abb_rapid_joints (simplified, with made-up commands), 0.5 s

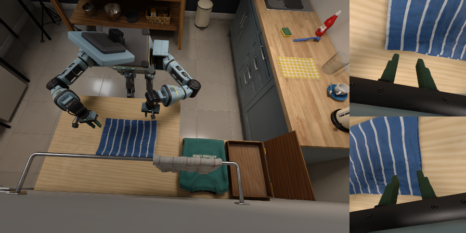R joints 117 34 -65 92 84 -92 53, 596 -142 128, 20 27 -94, 7 -96 -26, 37. L joints 118 46 -66 110 93 -99 64, 502 194 126, 10 -17 -98, 0 -99 17, 35. Torso joints 320. Base. Camera 960 349 1131, -42 2 -91, -4 100 4
T_ROB_R: MoveAbsJ [116.6,34.4,-65.0,92.1,84.4,-92.1,53.2], v10, fine, tool0;
T_ROB_R: g_MoveTo 36.6;
T_ROB_L: MoveAbsJ [117.5,46.3,-65.9,110.3,93.0,-99.0,63.9], v10, fine, tool0;
T_ROB_L: g_MoveTo 35.2;
Set_torso [319.9];
Set_base [0.0,0.0,0.0];

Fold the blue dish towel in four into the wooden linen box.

T_ROB_R: MoveAbsJ [116.6,34.3,-65.0,92.2,84.4,-92.1,53.3], v150, fine, tool0;
T_ROB_L: MoveAbsJ [117.5,46.5,-65.9,110.4,93.1,-99.0,63.9], v150, fine, tool0;
Set_base [22.7,-74.3,2.2];
